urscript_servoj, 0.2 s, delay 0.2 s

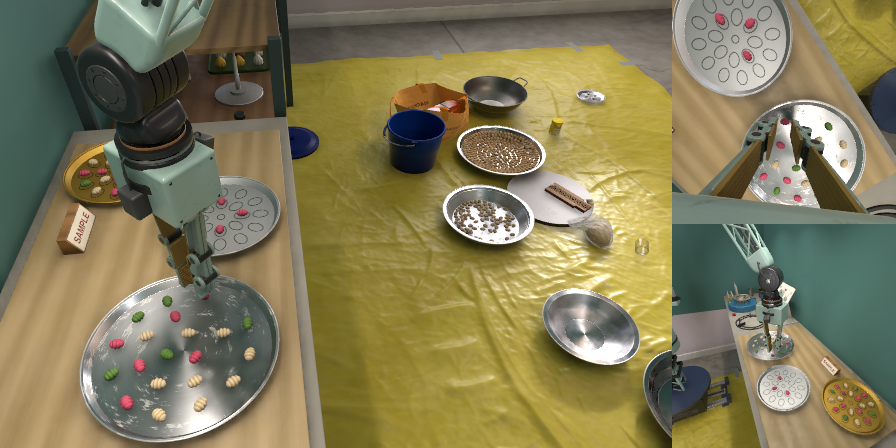R joints -57 51 96 -1 34 102, 487 695 69, 1 0 -100, -69 -72 -1, 27. Torso joints 147. Camera -53 538 658, 73 -8 -68, -11 -99 0
servoj([-0.9930, 0.8825, 1.6688, -0.0193, 0.5849, 1.7722])
rq_move(216)
set_torso([0.147])

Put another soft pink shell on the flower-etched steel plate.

servoj([-0.9909, 0.8849, 1.6684, 0.0007, 0.5875, 1.7547])
